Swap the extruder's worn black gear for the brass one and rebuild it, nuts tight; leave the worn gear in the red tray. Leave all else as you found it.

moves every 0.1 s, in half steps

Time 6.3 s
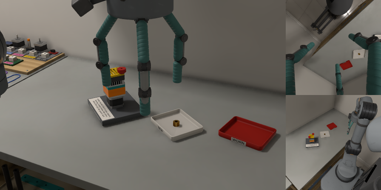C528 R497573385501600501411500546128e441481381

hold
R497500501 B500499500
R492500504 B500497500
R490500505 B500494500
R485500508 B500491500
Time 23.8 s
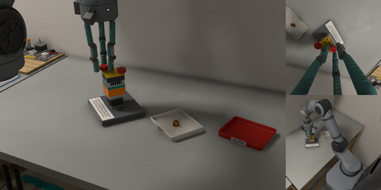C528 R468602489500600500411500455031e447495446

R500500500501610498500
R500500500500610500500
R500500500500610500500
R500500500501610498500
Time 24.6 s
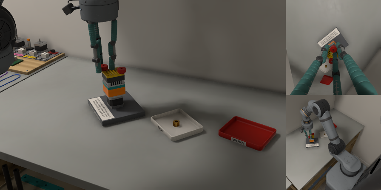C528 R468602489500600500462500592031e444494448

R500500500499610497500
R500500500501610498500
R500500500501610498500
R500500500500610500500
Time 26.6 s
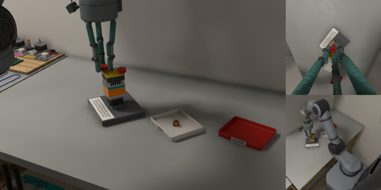C528 R468602489500600500463500593023e444494448

R500498500499382502500
R500498500499380502490
R500498500499380502500
R502500501499382502500
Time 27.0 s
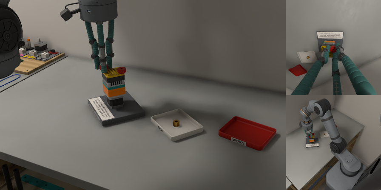C528 R468602489501600500404500529023e446494446

R502500501499382502500
R502500501499380502500
R502500501499380502500
R502500501499382502500
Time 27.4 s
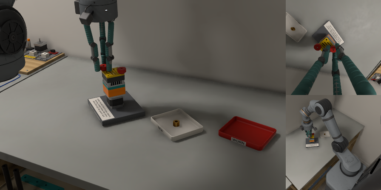C528 R468602489500600500417500444023e448495445

R502500501500382500500
R502500501500380500500
R502500501500380500500
R502500501500382500500
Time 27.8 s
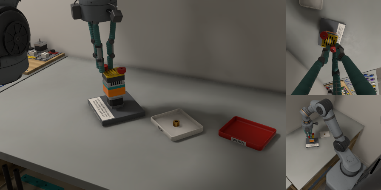C528 R468602489500600500492500400023e449495444

R502500501499382502500
R502500501499388502500
R502500501500430500500
R502500501500474500500
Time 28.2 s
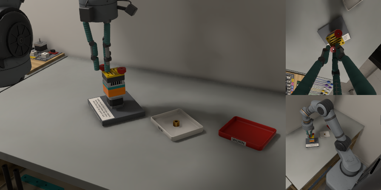C528 R468602489500600500561500421023e450496443

hold
hold
R502500501500550500510
R502500501501600498508
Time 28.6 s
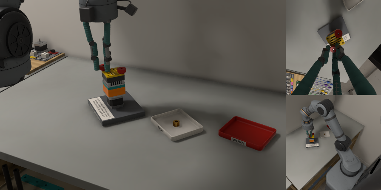C528 R468602489500600500552500414023e450496443

R502500501501620498500
R498500499500620500500
R498500499500620500500
R498500499500620500500
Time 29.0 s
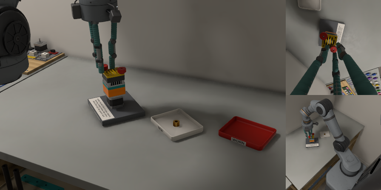C528 R469602489500600500465501406031e449495444

R500500500500618500500
R500500500500618500500
R500500500498618499500
R498500499498620499500
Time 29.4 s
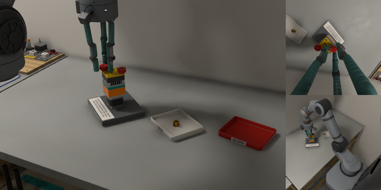C528 R469602489500600500405500468031e448495446

R498500499501620498500
R500500500501618498500
R500500500501618498500
R500500500501620498500
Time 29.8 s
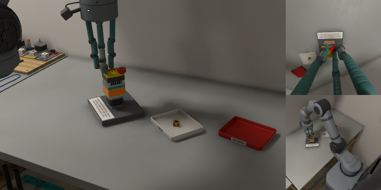C528 R468602489500600500416500554031e446494447

R500500500500620500500
R500500500500618500500
R500500500501618498500
R498500499499618497500
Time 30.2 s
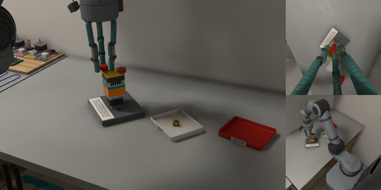C528 R469602489500600500489500599031e444494448

R498500499498620499500
R500500500500620500500
R502500501501618498500
R500500500501618498500
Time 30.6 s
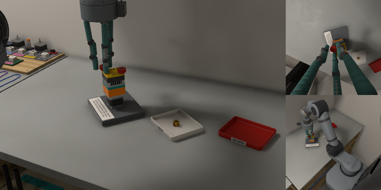C528 R469602489499600500571501571031e442494449

R499500502499618497500
R499500502499610497500
R500500500501570498500
R501500498500518500484
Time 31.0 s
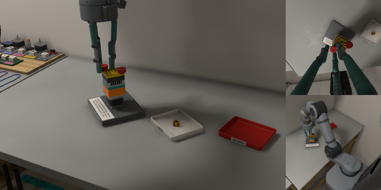C528 R468602489500600500600500504031e440495450

R500498500500454500500
R500500500500404500500
R500500500499384502500
R500500500499380502500
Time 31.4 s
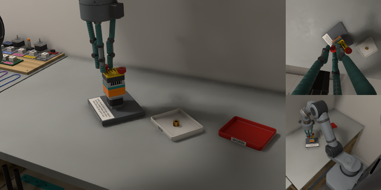C528 R468602489500600500582500557024e441494450

R500500500500380500500
R500500500500380500500
R500500500499382502500
R500500500499382502500
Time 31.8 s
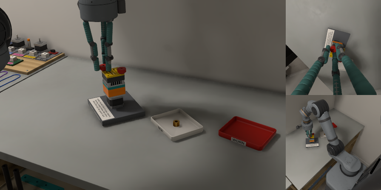C528 R468602489500600500507500600023e443494449

R500500500499380502500
R500500500499380502500
R500500500499382502500
R500500500499382502500
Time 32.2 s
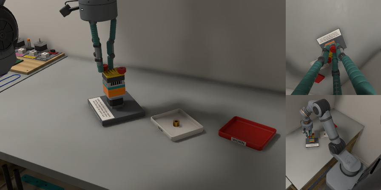C528 R468602489501600500426501568024e445494447

R502500501499380502500
R502500501499380502500
R502500501499382502500
R502500501499382502500
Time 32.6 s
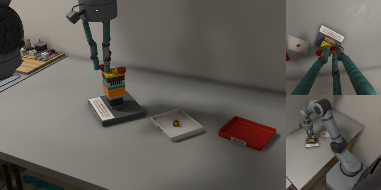C528 R468602489501600500401501485024e446494446

R502500501497380501500
R502500501497380501500
R502500501499382502500
R502500501500382500500
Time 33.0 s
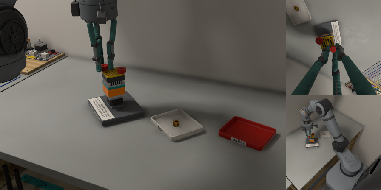C528 R468602489500600500450500414024e448495445

R502500501500380500500
R502500501499380502500
R502500501499382502500
R502500501499390502500
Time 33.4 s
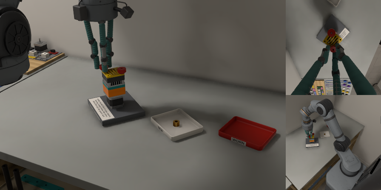C528 R468602489500600500536500407024e450496444

R502500501500430500500
R502500501500474500500
hold
hold
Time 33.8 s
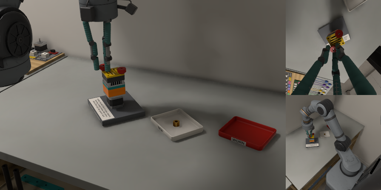C528 R468602489500600500563500422024e450496443

R502500501500546500510
R502500501501592498507
R502500501501612498500
R500500500500612500500
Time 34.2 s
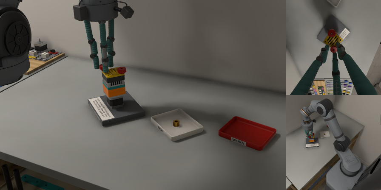C528 R469601489500600501524500403031e449495444

R498500499500610500500
R498502499500610500500
R498502499500612500500
R500500500500610500500
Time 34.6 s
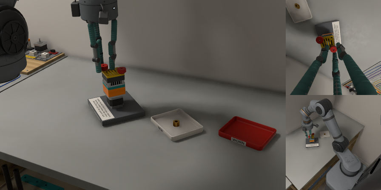C528 R468602489500600500436500423031e448495445

R500498500498610499500
R500500500498610499500
R500500500501610498500
R498500499501610498500
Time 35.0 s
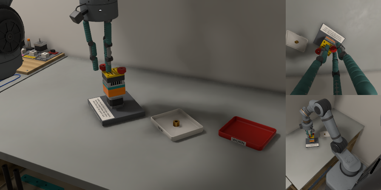C528 R469602489500600500400500495031e447494446

R500500500501612498500
R500500500500612500500
R500500500500610500500
R500500500501610498500
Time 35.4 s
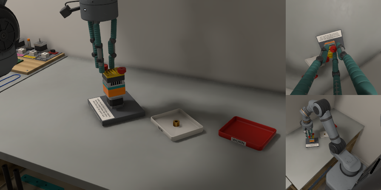C528 R469602489500600500429500571031e445494447

R498500499501610498500
R498500499500610500500
R500500500498610499500
R500500500498610499500
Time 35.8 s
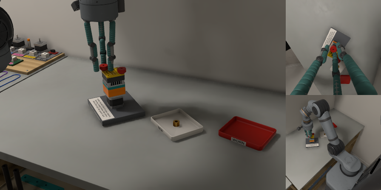C528 R468602489499600500504500600031e443494449

R499500502501610498500
R500500500501610498500
R500500500499610497500
R500500500499612497500
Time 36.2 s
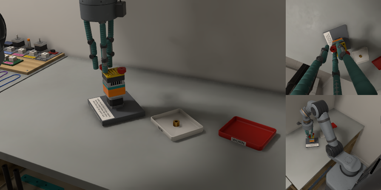C528 R468602489500600500577500564031e441494450

R500500500501610498500
R500500500501610498500
R500500500500610500500
R500500500500602500500e497502501
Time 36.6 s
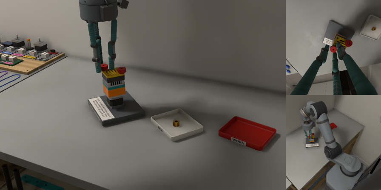C528 R468602489500600500600500497031e439495450

R500500500498564499500
R500500500498516499484
R500500500500454500500
R500500500500406500500
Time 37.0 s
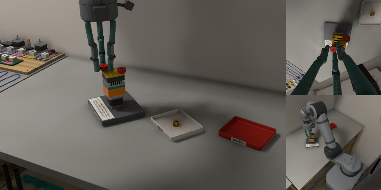C528 R468602489500600500596500473026e439495450

R500500500500384500500
R500500500499380502500
R500500500499380502500
R500500500501382503500
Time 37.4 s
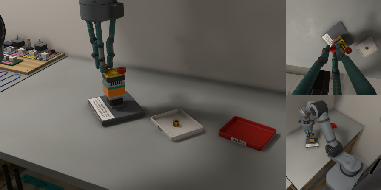C528 R468602489500600500582500557023e441494450

R500500500501382503500
R500500500499380502500
R500500500499380502500
R500500500499380502500
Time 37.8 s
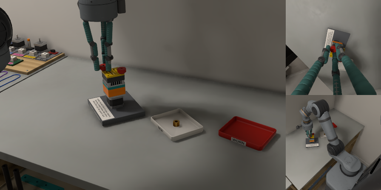C528 R468602489500600500507500600023e443494448

R500500500499380502500
R500500500499382502500
R500500500499382502500
R502500501499380502500
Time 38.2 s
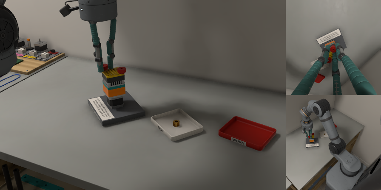C528 R468602489501600500427500568023e445494447

R502500501499380502500
R502500501497382501500
R502500501497382501500
R502500501499380502500
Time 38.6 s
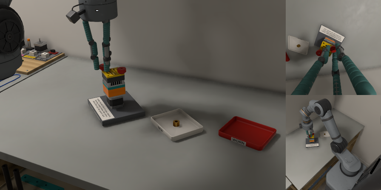C528 R468602489500600500401500485023e447494446

R502500501499380502500
R502500501500382500500
R502500501500382500500
R502500501500380500500
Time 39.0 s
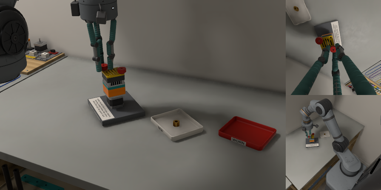C528 R468602489500600500449500414023e448495445

R502498501500380500500
R502494501499382502500
R502492501499382502500
R500492500500388500500
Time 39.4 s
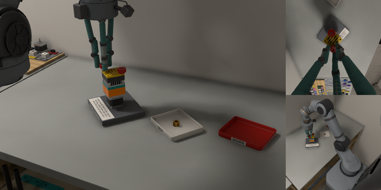C528 R468601489499600500535500406023e450495443

R500494500501430498500
R500498500500476500500
R500500500500496500500
hold
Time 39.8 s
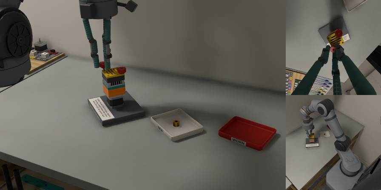C528 R468600489500600500563500422023e450495442

hold
R500484500500506500500
R498470499500518500500
R489466495500544500500
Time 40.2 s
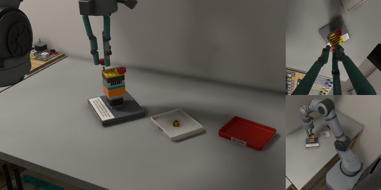C528 R468597489500600500558500418023e449494441

R478470491500572500500
R458484481500592500500
R439500473498602499500
R432514468498606499500
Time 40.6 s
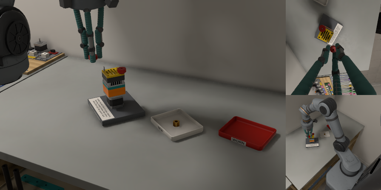C528 R460593485500600501498501400023e443489437

R434526469500608500500
R440538471500610500500
R445548474499608502500
R454556479500608500500
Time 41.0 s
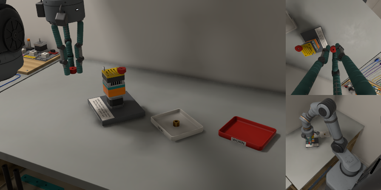C528 R447601479500600500426500433023e435487438

R463564484500608500500
R471568487500608500500
R480572490500608500500
R487574494503608499500
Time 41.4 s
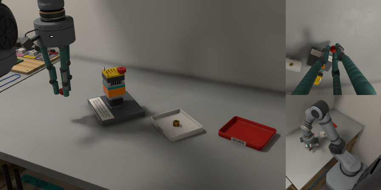C528 R440616476500600499400500507023e433491448

R492574498503604499500
R496568499500584500500
R499560497500558500500
R500542500500530500500
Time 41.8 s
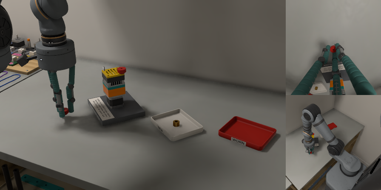C528 R439631476500600499423500564023e435501461

R500522500503510499500
R500508500
R499502497500500500500
hold
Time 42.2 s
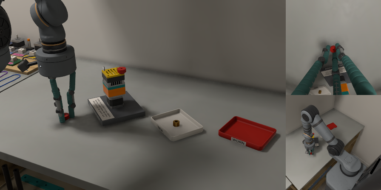C528 R439634475500600500427500568023e435503463

hold
R500502500500500500510
R500502500500500500508
hold
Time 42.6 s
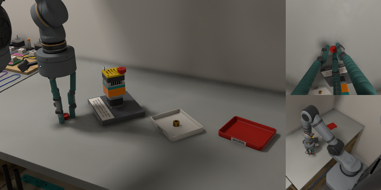C528 R439634475500600500427500568031e436503463

hold
R500498500
R500486500
R500468500500502500503
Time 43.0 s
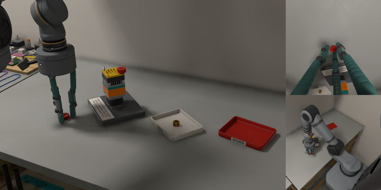C528 R439632475500600500427500568031e435502462

R502446501500516500500
R502428501500536500500
R508422502498566499500
R514422502498590499500
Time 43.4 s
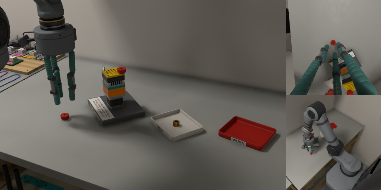C528 R440617476500600500456500590034e432492451

R525424506498602499500
R534426506500604500500
R543432509500606500500
R551438510498606499500
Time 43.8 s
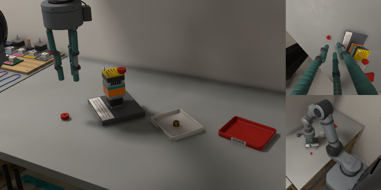C528 R447603477499600501522499598034e430486440

R561446513498606499500
R567454515499606497500
R573464514499606497500
R577472514498604499500
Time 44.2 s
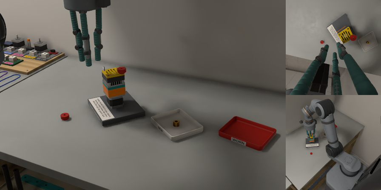C528 R462591480499600500590500545034e433486439

R579482514500604500500
R579494516501604498500
R571510514499600497500
R559524512499590497500
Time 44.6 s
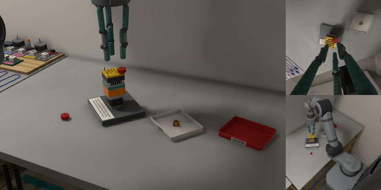C528 R479591483499600500596501471034e442491443

R536530507501562498500
R512530502501534498500
R500520500501514498500
R497510501
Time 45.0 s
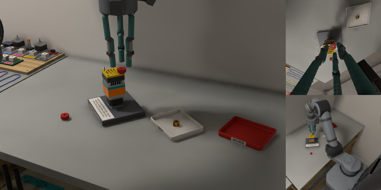C528 R482597484499600500586501449034e446495446

R500506500501500498500
hold
hold
R500500500
hold
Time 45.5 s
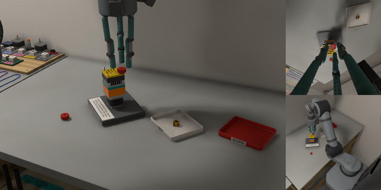C528 R482597484500600500586500449034e446495446

hold
R499506502500522500500
R499514502500540500500
R499518502500530500500
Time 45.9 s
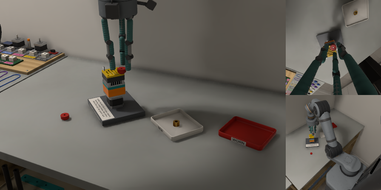C528 R482599484500600500576500435034e446496447

R500518500500512500500
R500516500
R500510500500502500481
R500504500
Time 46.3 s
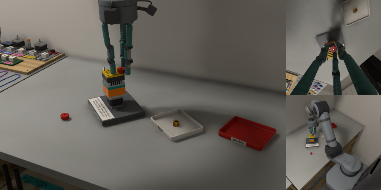C528 R482602484500600500573500432030e447497448

hold
hold
hold
hold
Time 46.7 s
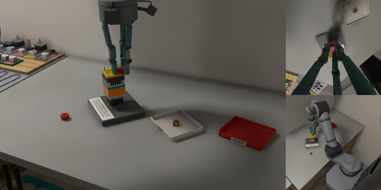C528 R482602484500600500573500432024e447497448

R500500500500490500500
R500500500500450500500e509496497
R500500500500406500500
R500500500500384500500
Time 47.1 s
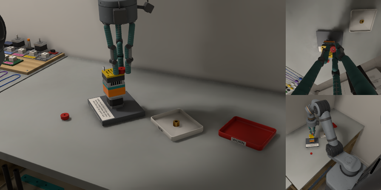C528 R482602484500600500596500473023e448497448

R500500500500380500500
R500500500499382502500
R500500500499382502500
R500500500499380502500
